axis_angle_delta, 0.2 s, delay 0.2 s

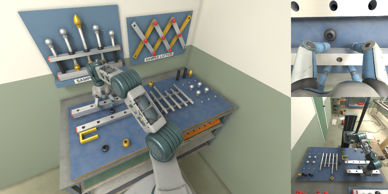R 691 115 56, 0 0 -100, 70 71 0, 79, tips 0 -49 157, 49 0 158, 0 49 158, -49 0 158. Base. Head -25 43. Camera 15 128 684, 66 -31 -68, -42 -91 0

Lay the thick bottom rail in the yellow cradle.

position: 0.1 0.0 0.0; rotation: 0.46 -0.87 0.19 0.1; gripper: 7.0; thumb: 0.0 0.4 0.1; index: -0.5 0.0 0.0; middle: 0.0 -0.5 0.0; ring: 0.5 0.0 0.0
base: 0.0 0.0 0.0
